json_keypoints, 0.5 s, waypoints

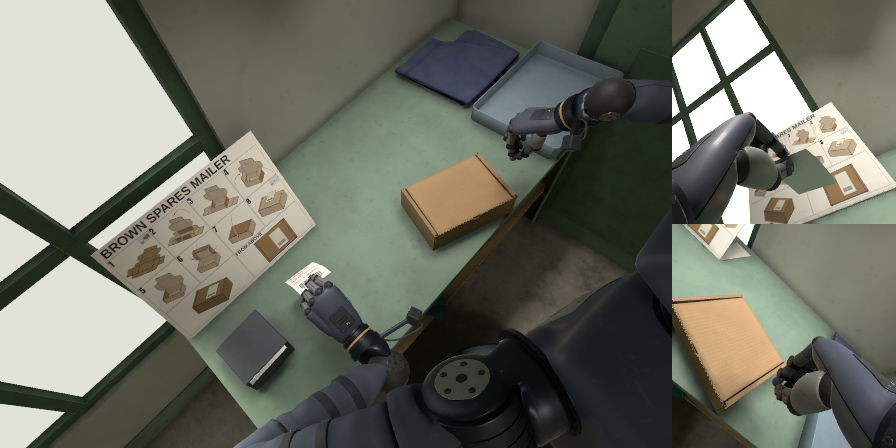R 468 -208 961, 1 3 -100, 87 49 2, 0, tips 14 42 123, 22 51 125, 4 50 125, -13 51 122, -28 53 110. L 409 324 975, 85 21 -48, -44 -20 -87, 0, tips 15 -42 123, 17 -52 125, 6 -45 63, -10 -43 56, -22 -42 51. Camera 69 321 1712, 51 -11 -86, -43 -89 -14
{"right": {"points": [467.1, -211.5, 1080.6, 459.2, -213.0, 960.5, 476.7, -203.3, 960.9], "thumb": [14.1, 42.2, 122.6], "index": [21.7, 51.1, 125.4], "middle": [3.7, 49.8, 125.4], "ring": [-12.8, 50.9, 121.5], "little": [-27.5, 52.5, 109.6]}, "left": {"points": [306.8, 299.3, 1032.4, 404.8, 322.1, 966.3, 413.7, 326.2, 983.8], "thumb": [14.7, -41.8, 123.2], "index": [16.6, -51.9, 124.9], "middle": [6.4, -44.7, 63.4], "ring": [-10.1, -42.7, 55.8], "little": [-22.0, -42.1, 50.5]}}

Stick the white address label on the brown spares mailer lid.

{"right": {"points": [484.1, -211.5, 1075.0, 476.1, -215.2, 954.9, 491.2, -202.2, 955.1], "thumb": [15.1, 43.7, 122.2], "index": [21.6, 49.0, 124.7], "middle": [3.7, 48.6, 124.4], "ring": [-12.8, 51.6, 121.5], "little": [-27.5, 53.4, 109.6]}, "left": {"points": [355.6, 195.0, 1037.5, 456.8, 207.4, 973.3, 465.7, 211.9, 991.5], "thumb": [16.7, -52.0, 119.4], "index": [19.2, -40.0, 120.0], "middle": [6.3, -43.6, 64.5], "ring": [-10.4, -42.1, 55.9], "little": [-21.5, -41.7, 50.9]}}
